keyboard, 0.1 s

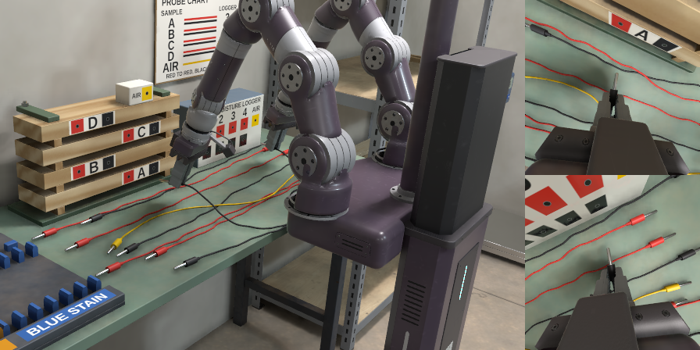R 74 588 1738, -20 95 24, 76 -1 65, 13. L -161 584 1412, -30 95 12, 40 1 92, 13. Base. Camera 651, 3 37 93, 100 -7 0

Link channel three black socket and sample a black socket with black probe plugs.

R> a13 f4 s1 q3 j1 x13 L> a2 f2 w16 e3 x13
